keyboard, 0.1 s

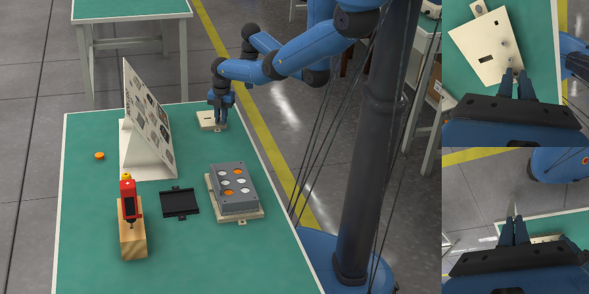R 123 989 1930, 1 100 0, 20 0 -98, 8. L 11 1056 1763, 0 100 0, 95 0 -31, 16. Base. Camera 1089, 1 56 83, 100 -1 0

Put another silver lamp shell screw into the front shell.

R> x8 L> x16
